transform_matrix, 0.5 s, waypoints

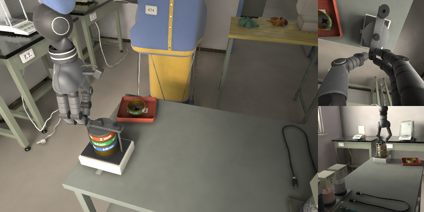R 889 -61 168, 0 0 -100, 99 11 0, 11, tips 0 -18 176, 15 15 178, -15 16 178. Base. Camera 1289 267 580, -75 -19 -63, -24 97 -1
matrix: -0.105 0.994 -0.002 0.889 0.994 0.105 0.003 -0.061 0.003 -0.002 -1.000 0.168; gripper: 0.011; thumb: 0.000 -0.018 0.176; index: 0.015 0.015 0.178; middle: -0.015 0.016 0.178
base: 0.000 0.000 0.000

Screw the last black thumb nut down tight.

matrix: 0.143 0.990 -0.004 0.889 0.990 -0.143 0.005 -0.061 0.005 -0.005 -1.000 0.169; gripper: 0.016; thumb: 0.000 -0.021 0.177; index: 0.015 0.019 0.178; middle: -0.015 0.020 0.178
